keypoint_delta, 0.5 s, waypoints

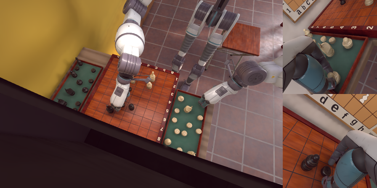R -118 697 229, -9 99 5, -51 0 -86, 18, tips 22 31 153, 23 86 155, 9 54 89. L 339 712 246, -1 100 0, 83 1 56, 2, tips 21 -42 153, 24 -76 155, 9 -54 89. Base. Camera 754, -1 93 38, 100 1 0

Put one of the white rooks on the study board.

R492453509504499505497499498t500499500i500500500m500500504 L491480505497501498504501504t501493498i501506498m500500496 B500500500
